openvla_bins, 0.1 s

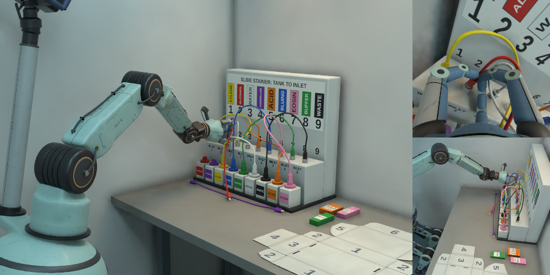R 97 -26 2068, 68 0 73, 72 14 -68, 2, tips 0 -13 132, 2 2 133, -8 6 132. Base. Camera 610, 0 -98 -21

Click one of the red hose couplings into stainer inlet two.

128 128 128 128 128 128 2 128 129 128 128 128 128 128 128 128 128 128 128
